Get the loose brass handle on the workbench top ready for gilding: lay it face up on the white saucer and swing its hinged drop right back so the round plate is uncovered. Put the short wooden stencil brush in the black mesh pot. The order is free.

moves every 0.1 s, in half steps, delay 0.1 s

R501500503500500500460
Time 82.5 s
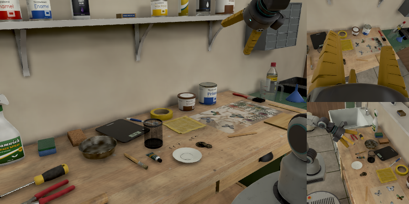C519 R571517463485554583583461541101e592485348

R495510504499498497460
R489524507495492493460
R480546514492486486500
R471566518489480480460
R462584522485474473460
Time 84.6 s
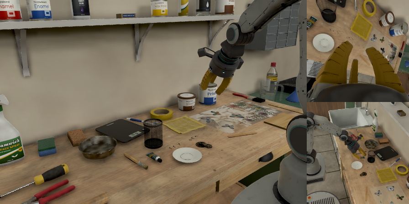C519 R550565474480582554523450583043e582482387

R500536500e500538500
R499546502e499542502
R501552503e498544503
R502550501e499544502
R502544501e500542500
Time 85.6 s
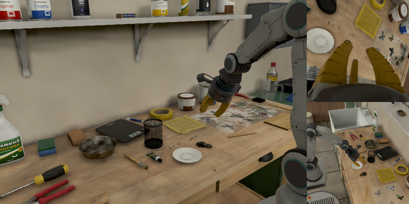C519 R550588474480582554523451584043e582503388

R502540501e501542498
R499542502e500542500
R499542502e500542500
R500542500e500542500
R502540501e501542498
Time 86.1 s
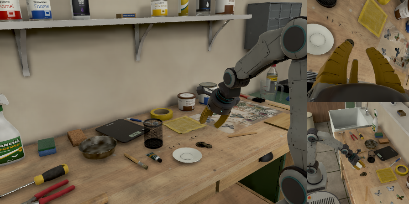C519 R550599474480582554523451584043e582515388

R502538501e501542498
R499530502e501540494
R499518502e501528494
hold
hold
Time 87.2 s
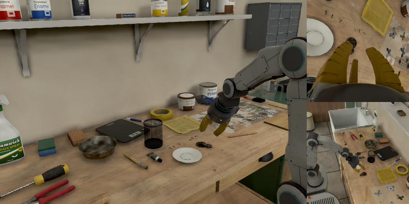C519 R550607474481583553523452585043e582525387

R500520504474500490500
R499524506469500489500
R499526506467500488500
R500526504467500488500
R498522503469500489500
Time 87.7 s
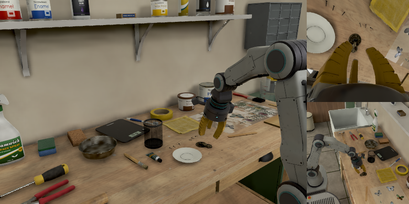C519 R550612475489594531519471594043e578528399

R498516503477500492500
R499510502487500495500
R502506501492500498500
hold
hold
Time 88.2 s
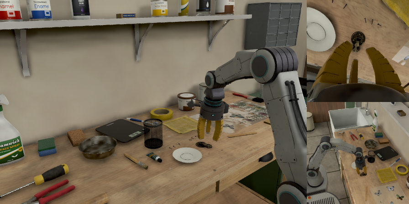C519 R550616475495599513518488598043e574533409

hold
hold
R499500502
hold
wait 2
R500506500497500498500
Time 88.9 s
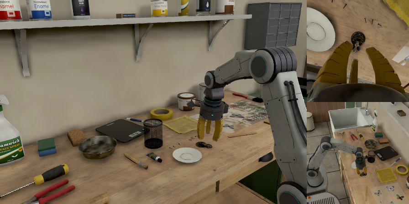C519 R549616476495599513518488598043e574533409

R500514500492500498500
R499524502489498496500
R499530502485498494500
R497534501485498494500
R497534501490500497500
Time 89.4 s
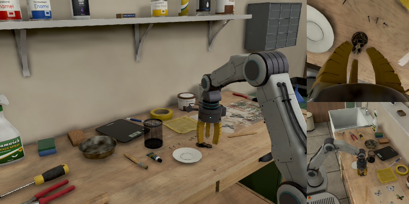C519 R549621476499600504517497599043e572536414

R500528500497500498500
R502520501498500499500
hold
R500502500
hold
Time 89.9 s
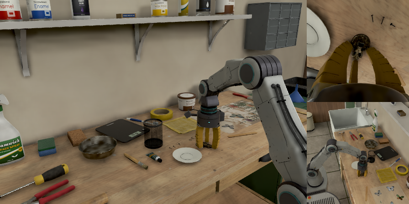C519 R549627476500600500517500599043e570539419

hold
R500502500500500500490
R500502500500500500490
R500502500500500500490
hold
R500502500500500500490
R500502500500500500490
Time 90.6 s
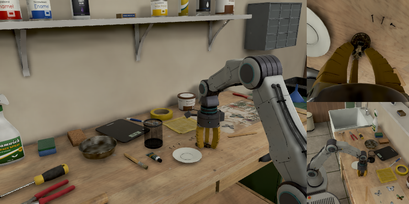C519 R549627476500600500517500599035e570539419

R500502500500500500490
R500502500500500500490
hold
R501502503500500500490
hold
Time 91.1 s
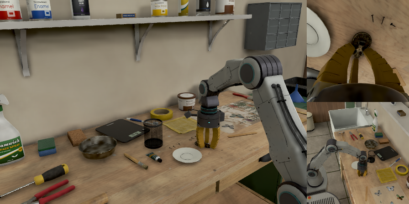C519 R549627476500600500517500599028e570539418

hold
hold
hold
hold
hold
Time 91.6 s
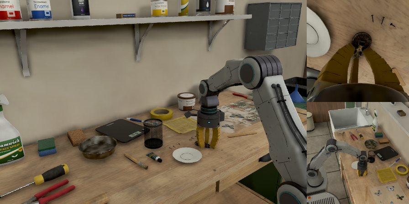C519 R549627476500600500516500599026e570539418

hold
hold
R511504497500508500506
R525504493500516500500
R542504487498524499500
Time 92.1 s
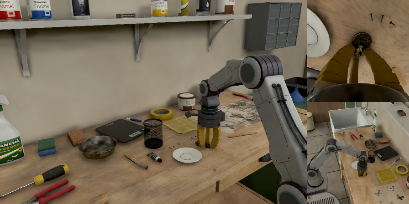C519 R550626475500600501520499598025e571539418

R552504481498530499500
R558504480498534499500
R558504480498536499500
R558506480498536499500
R555506476498536499500
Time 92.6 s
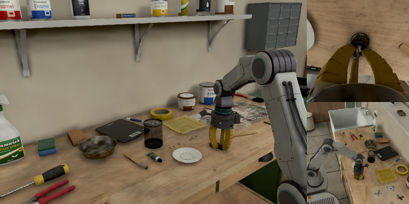C519 R563626471500600501547500588023e577535414

R554506471500536500500
R550506464498536499500
R543506453497532501500
R533506443497528501500
R522506446498520499500
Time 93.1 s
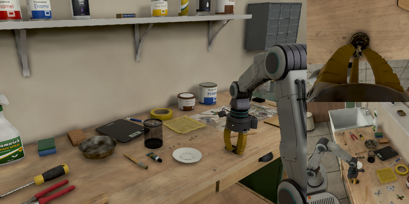C519 R575626462500600501571499570023e582531407

R513506457497512501500
R506506473
hold
hold
hold
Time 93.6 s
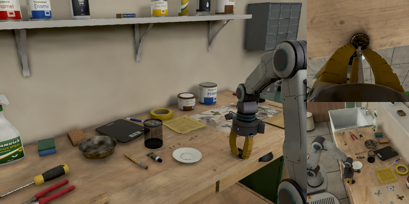C519 R577626455500600501576499565022e584528400

R500506496498500499517
hold
hold
hold
R501506498
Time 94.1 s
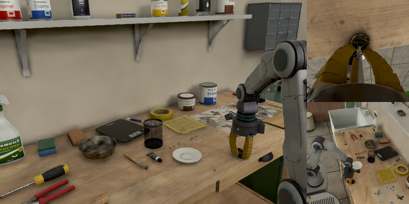C519 R577626455500600501576500565028e584528400

hold
hold
hold
hold
hold
R498498503509500500500
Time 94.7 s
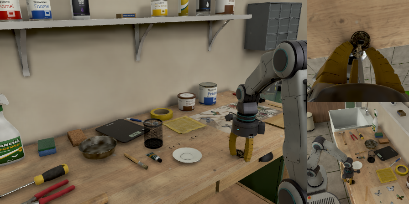C519 R577627454500600500576500565040e584528400

R498496503520498502500
R499494502528498504500
R501492503530498503500
R500494504532498504500
R499498502533498503500
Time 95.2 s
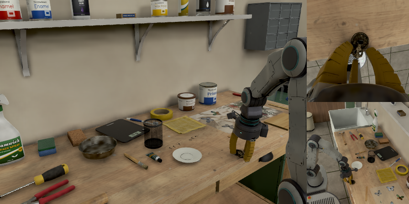C519 R577625455497598521576488564041e585526391

R500502500532498504500
R500504500530498503500
R501510503524500502500
R501514503517500503500
R501512503509500500500
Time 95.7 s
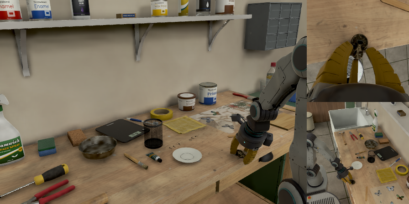C519 R577627455494589546575474560041e586524382

hold
hold
hold
R497500505
R498500508
R498498508
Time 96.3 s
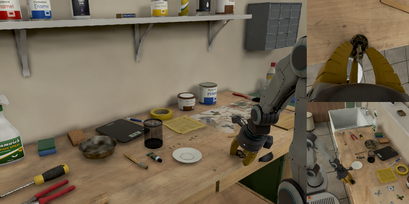C519 R577627456494587548575472560041e586524383

R499498506
R500496504
R500494504
R501490503
R499488502
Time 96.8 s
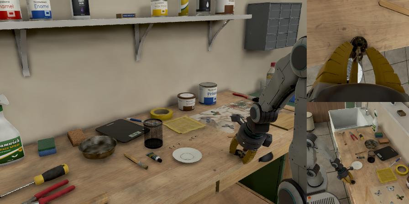C519 R577626457494588548575472560041e586524383

R498486503
R500484504
R499482506
R498480508
R497482510
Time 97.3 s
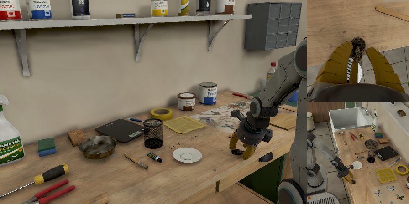C519 R577622458494588548575472560041e586524380

R498482512
R498482515
R497484517
R496490519497500501500
R496496519493500501500
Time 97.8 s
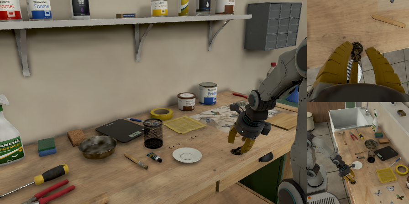C519 R576617461494588548575473560041e586524379

R497500517491500500500
R497500514491500500500
R498502508
hold
hold
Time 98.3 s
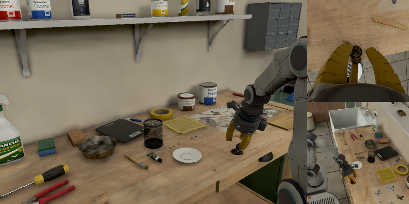C519 R575617464494590542575476561041e586524384

hold
R501500503
R501500503498500499460
R500502500
R500504500496500500500
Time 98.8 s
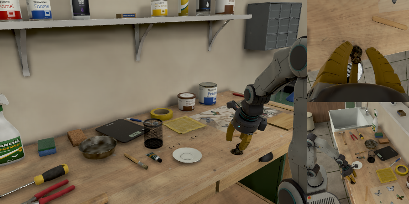C519 R575617464495591542575476561041e586524384

R499504497494500499500
R499506497494500499500
R499506497494500499500
R499506497491500500500
R499506497
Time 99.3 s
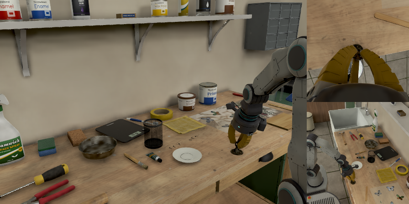C519 R575618463495593537575479563008e586525386

R501504498496500500500
hold
hold
hold
R500486500498500499500
